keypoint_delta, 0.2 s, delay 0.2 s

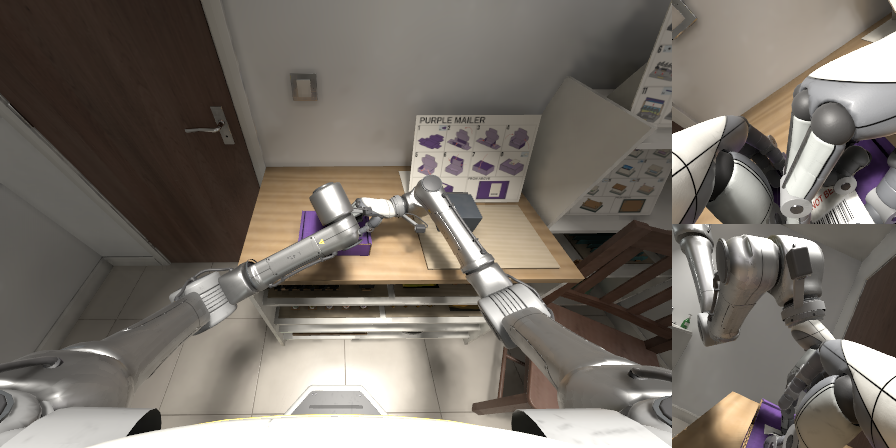R 33 558 438, -67 71 -23, -73 -68 3, 18, tips 14 26 134, 17 73 135, 7 46 77, -11 43 71. L -11 571 484, 0 100 3, 13 3 -99, 36, tips 14 -23 134, 25 -75 135, 6 -77 135, -11 -77 131. Base. Head 0 50. Camera 1471, 0 77 64, 100 0 0

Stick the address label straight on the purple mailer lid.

R513499483504502499498496500t500501499i500500500m500501503r500500500 L500505501499499493497500502t500499500i500496501m500500500r500500500 B500500500 E501500
